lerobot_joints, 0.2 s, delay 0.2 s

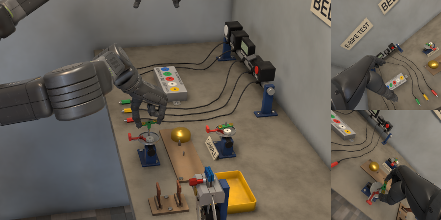R joints 124 30 -112 114 -110 61 -101, 502 -52 119, -1 0 -100, 97 23 -1, 25, tips 15 18 124, 15 72 125, 7 43 67, -10 41 60, -21 40 55. L joints 117 44 -69 89 77 -98 42, 556 237 338, 0 0 -100, -100 0 0, 96, tips 15 12 123, 21 -106 124, 4 -106 125, -13 -107 122, -28 -104 102. Torso joints 201. Base. Camera 339 -1277 884, 14 85 -51, 99 -15 2
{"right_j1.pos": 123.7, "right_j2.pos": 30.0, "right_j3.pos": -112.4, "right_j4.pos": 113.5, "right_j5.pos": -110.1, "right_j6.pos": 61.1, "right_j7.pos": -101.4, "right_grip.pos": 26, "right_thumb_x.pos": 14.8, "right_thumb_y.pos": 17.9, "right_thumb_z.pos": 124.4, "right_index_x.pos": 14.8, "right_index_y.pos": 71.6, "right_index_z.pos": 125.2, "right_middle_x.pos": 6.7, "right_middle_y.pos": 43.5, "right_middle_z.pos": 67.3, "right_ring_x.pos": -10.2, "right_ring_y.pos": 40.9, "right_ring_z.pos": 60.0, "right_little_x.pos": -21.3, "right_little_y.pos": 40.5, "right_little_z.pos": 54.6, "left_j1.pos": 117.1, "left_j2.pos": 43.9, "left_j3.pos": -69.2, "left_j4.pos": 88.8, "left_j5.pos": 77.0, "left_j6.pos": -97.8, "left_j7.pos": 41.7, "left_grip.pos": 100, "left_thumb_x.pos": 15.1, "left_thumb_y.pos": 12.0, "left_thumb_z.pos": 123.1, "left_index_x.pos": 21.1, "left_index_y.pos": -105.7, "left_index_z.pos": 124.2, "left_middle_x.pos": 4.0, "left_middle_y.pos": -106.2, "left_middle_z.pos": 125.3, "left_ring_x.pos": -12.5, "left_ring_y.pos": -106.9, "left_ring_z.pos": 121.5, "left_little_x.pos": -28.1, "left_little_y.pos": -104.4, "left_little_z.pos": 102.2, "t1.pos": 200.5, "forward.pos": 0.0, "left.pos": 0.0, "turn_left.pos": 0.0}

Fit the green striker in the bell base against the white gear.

{"right_j1.pos": 123.2, "right_j2.pos": 29.0, "right_j3.pos": -112.6, "right_j4.pos": 114.0, "right_j5.pos": -111.6, "right_j6.pos": 62.8, "right_j7.pos": -97.0, "right_grip.pos": 10, "right_thumb_x.pos": 15.1, "right_thumb_y.pos": 23.8, "right_thumb_z.pos": 123.8, "right_index_x.pos": 15.0, "right_index_y.pos": 65.9, "right_index_z.pos": 124.3, "right_middle_x.pos": 6.7, "right_middle_y.pos": 43.5, "right_middle_z.pos": 67.6, "right_ring_x.pos": -10.0, "right_ring_y.pos": 40.6, "right_ring_z.pos": 60.2, "right_little_x.pos": -20.4, "right_little_y.pos": 40.2, "right_little_z.pos": 55.1, "left_j1.pos": 117.1, "left_j2.pos": 43.9, "left_j3.pos": -69.2, "left_j4.pos": 88.8, "left_j5.pos": 77.0, "left_j6.pos": -97.8, "left_j7.pos": 41.7, "left_grip.pos": 100, "left_thumb_x.pos": 15.1, "left_thumb_y.pos": 12.0, "left_thumb_z.pos": 123.1, "left_index_x.pos": 21.1, "left_index_y.pos": -105.6, "left_index_z.pos": 124.2, "left_middle_x.pos": 4.0, "left_middle_y.pos": -106.2, "left_middle_z.pos": 125.3, "left_ring_x.pos": -12.5, "left_ring_y.pos": -106.9, "left_ring_z.pos": 121.5, "left_little_x.pos": -28.1, "left_little_y.pos": -104.4, "left_little_z.pos": 102.2, "t1.pos": 200.5, "forward.pos": 0.1, "left.pos": 0.0, "turn_left.pos": 0.0}
